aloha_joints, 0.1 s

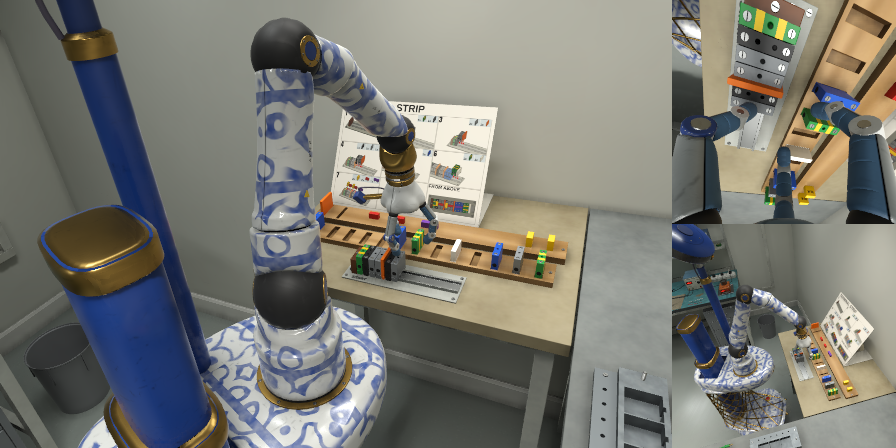R joints -44 18 -32 121 11 41 -3, 442 96 78, 8 -2 -100, 99 15 8, 69, tips 0 -43 147, 37 21 147, -36 21 147. Torso joints 480. Base. Camera -259 -495 675, 56 65 -51, 72 -68 -9
[-0.770, 0.309, -0.566, 2.104, 0.190, 0.708, -0.055, 0.48, 0.000, -0.043, 0.147, 0.037, 0.021, 0.147, -0.036, 0.021, 0.147, 0.480, 0.000, 0.000, 0.000]

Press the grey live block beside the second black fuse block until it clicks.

[-0.705, 0.338, -0.523, 2.112, 0.265, 0.677, -0.159, 0.48, 0.000, -0.043, 0.147, 0.037, 0.021, 0.147, -0.037, 0.021, 0.147, 0.480, 0.000, 0.000, 0.000]
